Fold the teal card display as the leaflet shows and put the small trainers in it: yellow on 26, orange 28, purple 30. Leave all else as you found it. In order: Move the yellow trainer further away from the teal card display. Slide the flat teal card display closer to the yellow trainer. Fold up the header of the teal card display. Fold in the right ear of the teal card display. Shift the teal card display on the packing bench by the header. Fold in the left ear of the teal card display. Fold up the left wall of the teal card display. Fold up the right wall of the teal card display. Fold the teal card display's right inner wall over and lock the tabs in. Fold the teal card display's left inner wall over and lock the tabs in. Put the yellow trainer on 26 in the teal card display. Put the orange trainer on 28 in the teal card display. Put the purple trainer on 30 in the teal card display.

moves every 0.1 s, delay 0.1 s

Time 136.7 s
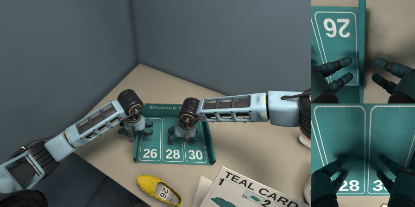C552 R529657320500600500600500496073t518457631i519546631m481539631r481456631e585561288 L480651325501600501400501504037t519526610i519472612m481472612r481526610e419605281 E509552

L488490500i500501499e486491504
L489497501e488492502
L492502501
L496506501
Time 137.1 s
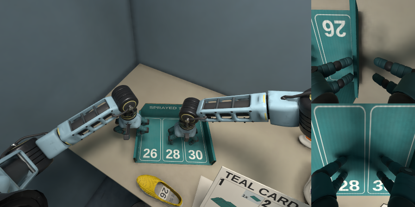C552 R529657320500600500600500496073t518457631i519546631m481539631r481456631e585561288 L476647325500600501400500504036t519526611i519473611m481474611r481527611e414603282 E509552

L498509500
L500510500
L500509500
L500510500
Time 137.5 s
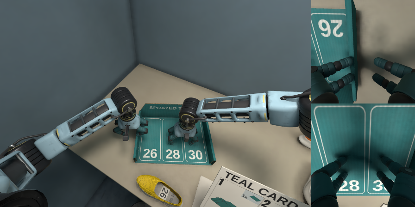C552 R529658321500600500600500496073t518457631i519546631m481539631r481455631e584561289 L475649326501600500400501504036t519526611i519474610m481474610r481527611e413603281 E509552

L499511500m500499501
L498512500i500498502
L498512500i500497503
Lm500497504
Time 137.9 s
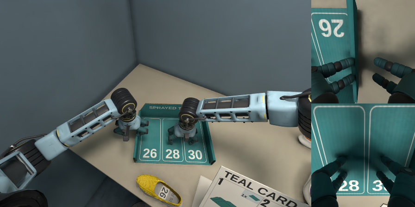C552 R529658321500600500600500496074t519456631i519546631m481538630r481455631e584561289 L475650326502600501400502504034t519526611i519476608m481476608r481527611e413603281 E509552

Li500496505m500496504
Li500495505m500495505
L497509500i500494506
L497503500m500494506
R501510499 L497494500i500493507m500494506
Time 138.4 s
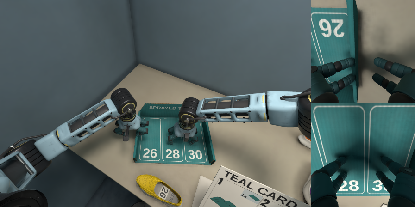C552 R529658321500600500600500496074t519456631i519546631m481538630r481455631e584561289 L475650326502600501400502504034t519526611i519476608m481476609r481527611e413603281 E509552

R501505499 L498482500m500494505
R501499498 L500470500i500495504
R501490498 L501462500i500501499m500501499
R502483498 L501463499i500503497m500503498e500489513
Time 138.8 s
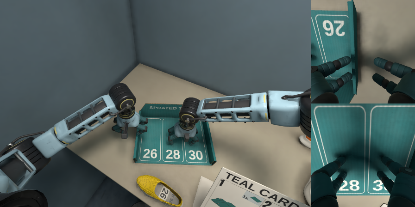C552 R529657319500600500600500496076t519454631i519547631m481542631r481454631e585560287 L475643325501600500400501504041t519526611i519469615m481470614r481527611e413602281 E509552

R501483498t500498500i500501500m500504500r500498500 L500474498i500504496m500503497e499490511
hold
hold
Ri500501500
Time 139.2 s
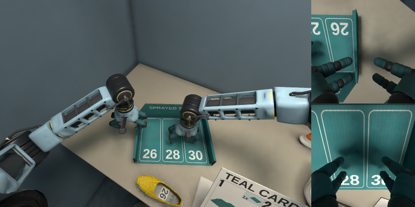C552 R529652319500600500600500496079t519452631i519547631m481547631r481453631e586557287 L475635325500600500400500504037t519526611i519473611m481473611r481527611e412599284 E509552

hold
hold
hold
R501500499 L500499497
R502501499e498498501
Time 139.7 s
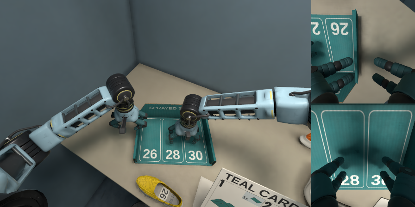C552 R529652319500600500600500496079t519452631i519548631m481547631r481452631e586557287 L475635325500600500400500504036t519526611i519474611m481473611r481527611e412599284 E509552

hold
hold
hold
hold
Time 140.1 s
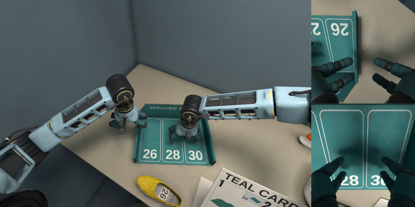C552 R530653319500600500600500496079t519452631i519548631m481547631r481452631e586557287 L475635324500600500400500504036t519526611i519474611m481473611r481527611e412599284 E509552

Lt500502502i500498502m500498502r500501502
Lt500510511i500490511m500490511r500510511
Lt500523519i500475520m500475519r500524519
Lt500531518i500466518m500467518r500534518
Lt500526510i500471511m500471511r500529511
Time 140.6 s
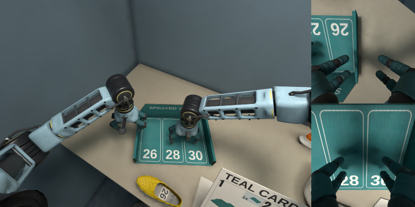C552 R530653319500600500600500496079t519452631i519548631m481547631r481452631e586557287 L475635324500600500400500504067t519542626i519459625m481459625r481541625e412599284 E509552

Li500483504m500484504r500517504
Lt500508500i500491500m500491500r500509500
hold
hold
R500487499t500490500i500510500m500510500r500490500 L500488498t500489500i500511500m500512500r500489500e499494507
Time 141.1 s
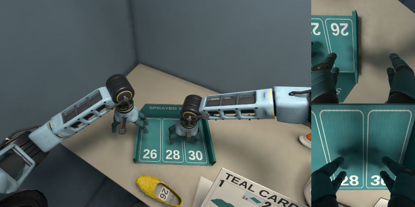C552 R530653319500600500600500496079t519452631i519548631m481547631r481452631e586557287 L475635324500600500400500504111t519565632i519435631m481435631r481565631e412599284 E509552

R500475499 L501476498500502500500m500512500r500488500e497487513
R500465499 L503470495500507500500t500490499i500511499e495481517
R500462499 L506472490500513500500t500499500i500504501m500504501r500496501e495479517
R500453499 L509477484500518500500t500491501i500516502m500516502r500484502e496480515
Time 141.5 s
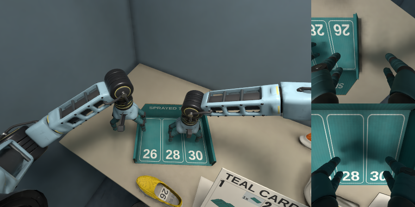C552 R530646319500600500600500496097t518443631i519556631m481556632r481444631e588553286 L475629324500600500400500506093t519554632i519445632m481445631r481555632e411595287 E509552

R500442499 L512480478500522500500t500496501i500506501m500506501r500494501e498481515
R501435499 L515483474499525500500t500487500i500519500m500518500r500482500e499480515
R500436499 L517485471499527500500t500504499i500495498m500495498r500506498e501478517
R500455499 L519486468499531500500i500492498m500492498r500508498e503473519
